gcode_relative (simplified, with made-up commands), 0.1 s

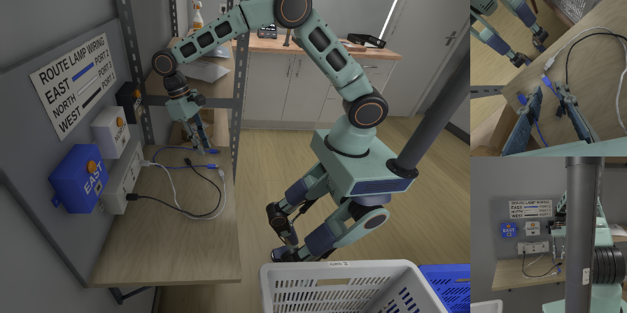R 520 -63 956, -33 16 -93, 52 85 -4, 30. Base. Camera 548 580 1426, -17 -76 -62, -98 16 7

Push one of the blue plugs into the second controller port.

G91 G1 X-1.4 Y-2.1 Z0.7 A0.8 B0.3 C1.7 S30.4
